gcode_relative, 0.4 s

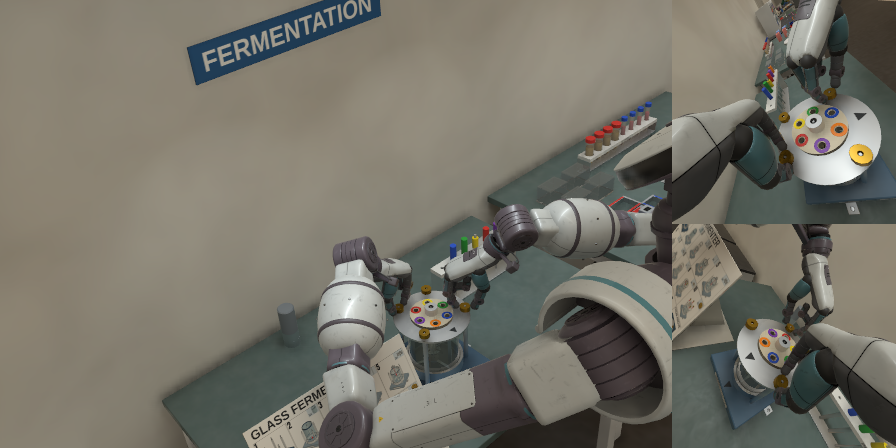R 559 -39 214, 2 -1 -100, 80 61 1, 12, tips 21 36 152, 23 81 155, 9 55 82. L 675 81 212, -1 0 -100, -28 96 0, 11, tips 19 -37 152, 24 -82 154, 9 -54 85. Base. Camera -386 929 1378, 70 -46 -55, -61 -78 -12

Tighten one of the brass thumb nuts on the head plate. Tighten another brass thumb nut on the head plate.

T1 G91 G1 X0.2 Y0.1 Z-0.3 A0.1 B0.2 C36.9 S12.9
T2 G91 G1 X-0.9 Y1.0 Z-0.8 A0.0 B-0.1 C36.6 S13.8
T2 M100 (thumb) -0.2 1.9 0.1
T2 M100 (index) -0.4 -2.0 0.8
T2 M100 (middle) -0.1 0.1 2.5
